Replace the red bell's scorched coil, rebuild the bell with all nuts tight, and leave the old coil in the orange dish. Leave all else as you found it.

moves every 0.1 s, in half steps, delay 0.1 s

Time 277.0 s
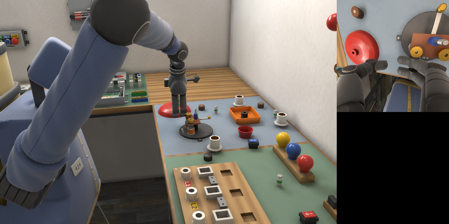C523 R503624540498597525510525404021t500477658i515517659m485522660e473516411

R509496392i500505501e470510401
R513500397i500507502e471514411
R521500434
R524502482
R514502542
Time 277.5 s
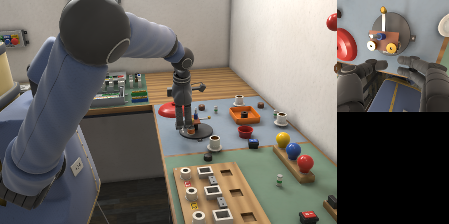C523 R507624515497596527511527404022t500477658i515520660m485522660e466519388

R496500585
R485498603e527490587
R482500610e527492589
R489508617i500476497e535500590
R494510598i500483497e531504574
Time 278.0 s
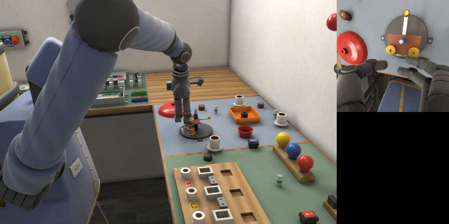C523 R505623532498597525509525404028t500477658i515532662m485522660e471516406

R490498532e510506511
R488490473i500487497
R491490465i500491497
Ri500499499
R496498503i500505501
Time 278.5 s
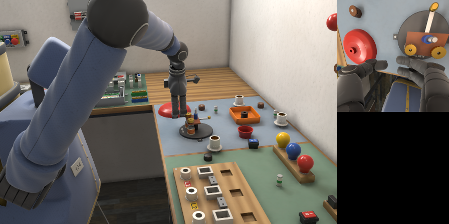C523 R503624539497597526510526404020t500477658i515515659m485522660e473516410

Ri500506502
R500496500t500497500i500509501m500503500
R505482495
R511468492498504500500
R513470492492528499500
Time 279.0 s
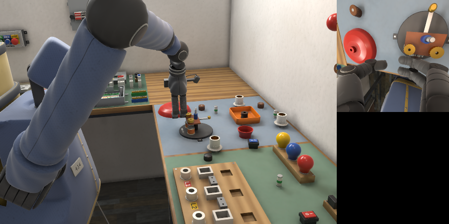C523 R503623538497597526511526404026t500475658i515523660m485524660e472516409

R513484494484552500500
R515494494480562501500e480474555
R521496489478562503500e482478559
R524498484480562505500e492486558
R526498486483560507500
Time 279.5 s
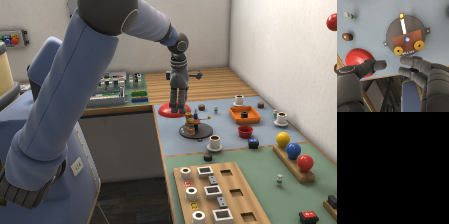C523 R508619535503599513470513406029t500474658i515525660m485525660e467511418

R521500489485554506500
R511504494487542506500
R508508497492524503500
R508514497496508501500
R505512495
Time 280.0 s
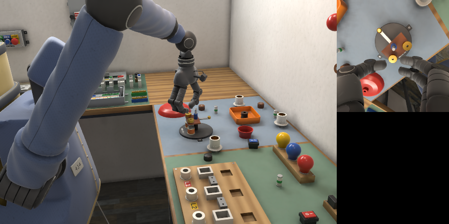C523 R513620532500600500433500426029t500474658i515525660m485525660e469511428

R500506500
R498500502500500500500
hold
hold
hold
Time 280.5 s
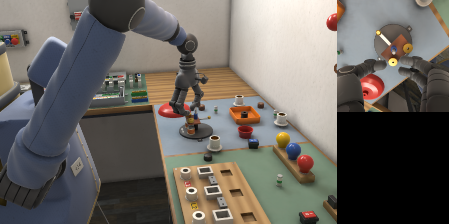C523 R514622531500600500433500426029t500474658i515525660m485525660e470512428

hold
R498504502
R498508502
R498512502
R498514502
R498512502
R498506502
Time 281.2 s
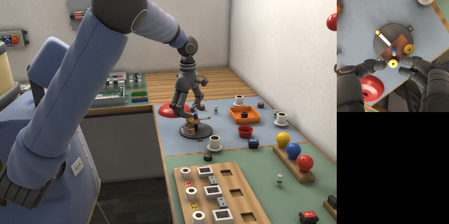C523 R514624531500600500433500426029t500474658i515525660m485525660e472513428

R498502502
hold
Rt500506500i500496500m500495500
Rt500507500i500495500
Rm500495500
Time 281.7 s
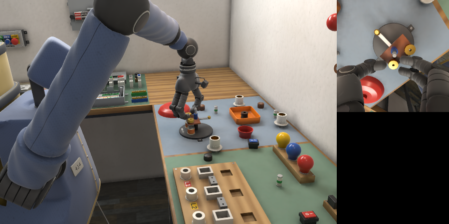C523 R514625531500600500433500426027t500475658i515525660m485524660e473513428

Ri500495500m500495500
R498498500t500497500i500495500m500495500
Rt500497500m500495500
Ri500495500m500495500
Ri500495501m500500499
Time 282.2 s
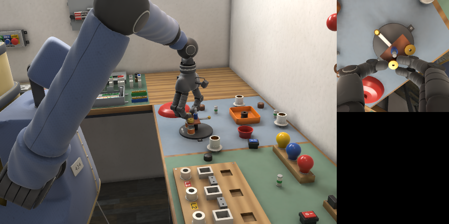C523 R514625531500600500433500426017t500477659i515517660m485516661e473513428

Ri500495500
Rt500504499i500499499m500497499
Rt500509496i500496496m500492497
Ri500496497
Ri500495497
Rt500508496i500495498m500490496
